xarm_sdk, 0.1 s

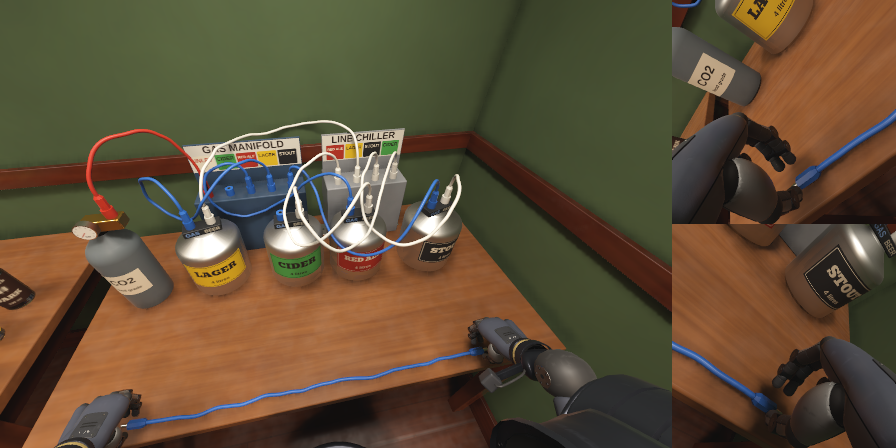R 270 -426 55, 3 -16 -99, 99 -10 5, 23, tips 15 28 124, 24 66 125, 6 66 125, -10 40 66, -22 39 59. L 337 351 54, 10 23 -97, -99 12 -8, 23, tips 15 -28 124, 24 -66 125, 7 -66 125, -10 -40 66, -21 -39 60. Base. Camera 130 -22 682, 71 -20 -68, -27 -96 0
right.set_servo_cartesian([270.5, -425.5, 54.6, 177.2, 8.8, 83.9])
right.set_gripper_position(203)
right.move_thumb(15.1, 27.8, 124.4)
right.move_index(23.8, 66.0, 125.0)
right.move_middle(6.1, 65.5, 124.9)
right.move_ring(-9.7, 40.4, 66.3)
right.move_little(-21.6, 38.9, 59.4)
left.set_servo_cartesian([336.8, 351.1, 54.0, -175.4, 13.9, -95.9])
left.set_gripper_position(201)
left.move_thumb(14.9, -28.0, 124.3)
left.move_index(23.5, -65.6, 125.2)
left.move_middle(6.7, -65.7, 125.2)
left.move_ring(-9.8, -40.2, 66.2)
left.move_little(-21.4, -39.3, 60.0)
base.move(0.0, 0.0, 0.0)

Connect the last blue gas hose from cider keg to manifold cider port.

right.set_servo_cartesian([277.3, -427.4, 33.5, 177.1, 8.8, 84.2])
right.set_gripper_position(202)
right.move_thumb(15.0, 27.5, 124.4)
right.move_index(24.6, 66.2, 125.0)
right.move_ring(-9.7, 40.4, 66.0)
right.move_little(-21.1, 38.8, 59.2)
left.set_servo_cartesian([342.4, 348.4, 34.0, -175.4, 13.9, -96.9])
left.move_thumb(14.8, -27.3, 124.3)
left.move_index(23.2, -65.7, 125.1)
left.move_middle(7.2, -65.9, 125.1)
left.move_ring(-9.9, -40.1, 65.7)
left.move_little(-21.2, -39.3, 60.1)
